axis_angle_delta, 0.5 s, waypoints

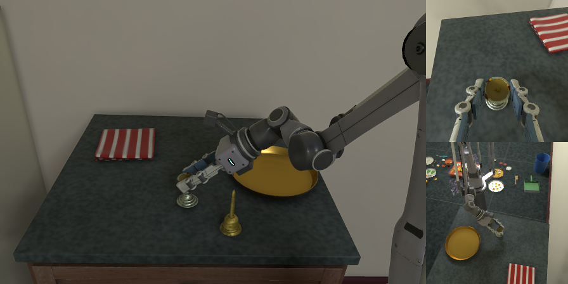R 428 -182 70, 72 25 -65, 32 -95 -1, 40. Camera 104 352 531, 39 -77 -51, -88 -47 4

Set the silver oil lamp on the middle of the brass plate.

position: -1.8 -2.9 3.5; rotation: 0.00 0.00 -1.00 12.6; gripper: 3.2
